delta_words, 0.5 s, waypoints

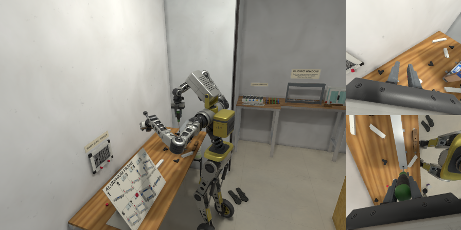R 3 691 1617, 0 100 0, 96 0 -29, 28. L -262 702 1418, -42 64 64, 90 19 40, 22. Base. Camera 1061, -2 39 92, 100 6 0

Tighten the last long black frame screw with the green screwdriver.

R left 1 up 5 ccw 47 close 28 L right 0 B500500500
